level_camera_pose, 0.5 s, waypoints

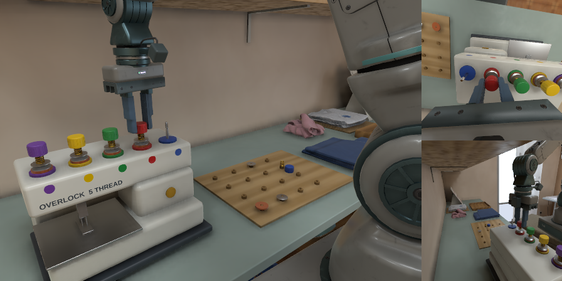R -148 163 560, 0 100 0, -66 0 -75, 27. Base. Camera 418, -1 34 94, 100 2 0
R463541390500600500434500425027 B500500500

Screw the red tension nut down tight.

R463541390500600499403500524018
